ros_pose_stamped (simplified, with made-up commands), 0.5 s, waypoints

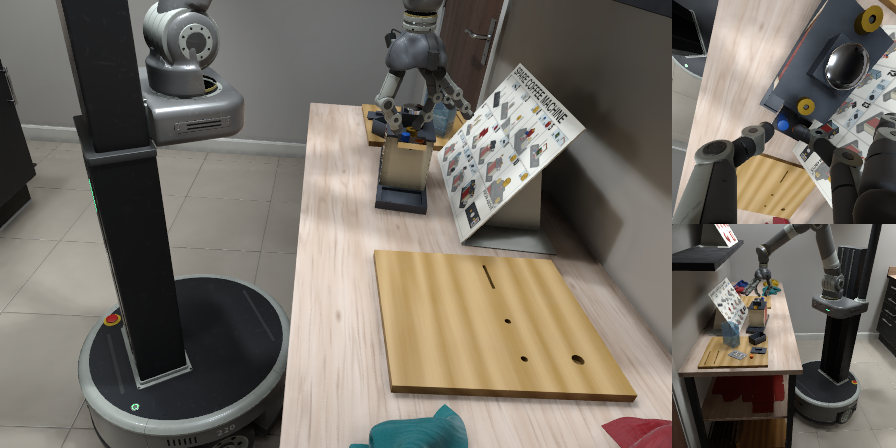R 418 -309 993, 6 -1 -100, 99 -13 6, 25, tips 0 -25 176, 30 122 159, 0 23 178, -30 123 159. Base. Camera -188 -994 1329, 46 69 -55, 86 -51 8
pose: {position: {x: 0.4175, y: -0.3094, z: 0.9931}, orientation: {x: 0.751, y: 0.659, z: 0.019, w: 0.024}}
gripper: {position: 0.0245}
thumb: {thumb_x: 0.0000, thumb_y: -0.0253, thumb_z: 0.1761}
index: {index_x: 0.0303, index_y: 0.1225, index_z: 0.1591}
middle: {middle_x: 0.0000, middle_y: 0.0225, middle_z: 0.1781}
ring: {ring_x: -0.0303, ring_y: 0.1227, ring_z: 0.1586}
base: {forward: 0.0000, left: 0.0000, turn_left: 0.000}

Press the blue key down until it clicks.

pose: {position: {x: 0.4178, y: -0.3093, z: 0.9929}, orientation: {x: 0.751, y: 0.660, z: 0.015, w: 0.021}}
gripper: {position: 0.0135}
thumb: {thumb_x: 0.0000, thumb_y: -0.0193, thumb_z: 0.1762}
index: {index_x: 0.0303, index_y: 0.1245, index_z: 0.1569}
middle: {middle_x: 0.0000, middle_y: 0.0175, middle_z: 0.1781}
ring: {ring_x: -0.0303, ring_y: 0.1248, ring_z: 0.1567}
